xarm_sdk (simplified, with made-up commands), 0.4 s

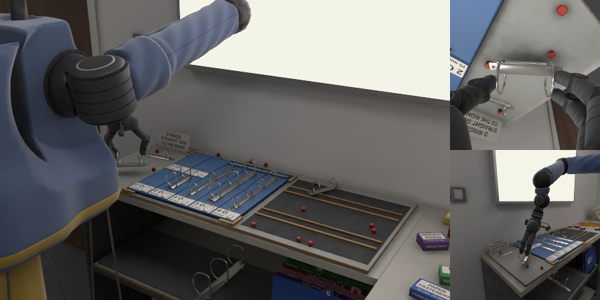R 578 208 883, 27 16 -95, -57 82 -2, 80, tips 0 -52 177, 15 50 178, -15 51 178. Base. Camera -735 -1113 1599, 77 52 -36, 56 -83 -1
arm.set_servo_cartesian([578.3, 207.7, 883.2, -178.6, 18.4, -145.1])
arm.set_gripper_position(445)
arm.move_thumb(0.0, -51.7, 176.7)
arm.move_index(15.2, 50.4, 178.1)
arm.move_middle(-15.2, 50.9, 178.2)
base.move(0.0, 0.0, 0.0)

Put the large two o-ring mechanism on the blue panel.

arm.set_servo_cartesian([583.6, 165.9, 888.5, -178.4, 18.0, -128.1])
arm.set_gripper_position(362)
arm.move_thumb(0.0, -45.0, 176.4)
arm.move_index(15.2, 44.3, 177.7)
arm.move_middle(-15.2, 45.7, 178.0)
